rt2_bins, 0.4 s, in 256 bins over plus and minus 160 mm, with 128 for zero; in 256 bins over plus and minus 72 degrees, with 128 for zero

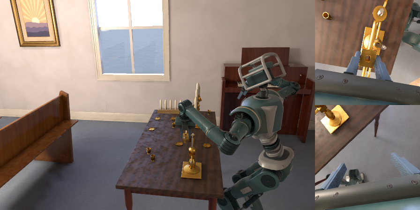R 308 -397 281, 41 0 -91, 1 -100 0, 110. L 295 450 264, 12 -22 -97, -87 -49 0, 34. Base. Camera -429 1533 930, 61 -71 -34, -76 -64 -3

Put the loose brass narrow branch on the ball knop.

0 128 128 128 128 128 128 0 99 105 142 128 128 128 255 128 128 128
